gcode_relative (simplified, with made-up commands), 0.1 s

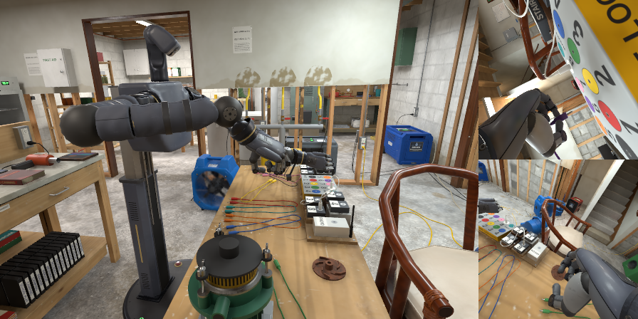R 540 -330 274, -5 27 -96, 98 18 0, 11, tips 17 28 106, 18 66 108, 6 44 74, -10 40 66, -21 39 60. L 760 217 126, 70 67 -25, -70 71 -3, 1, tips 19 -35 106, 19 -56 108, 7 -45 63, -10 -43 56, -22 -42 50. Base. Camera 625 -1016 532, -23 93 -30, 97 23 -3

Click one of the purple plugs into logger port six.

T1 G91 G1 X0.0 Y0.0 Z0.0 A0.0 B0.0 C0.0 S11.9
T2 G91 G1 X0.1 Y0.0 Z-4.1 A0.0 B0.0 C0.0 S0.6
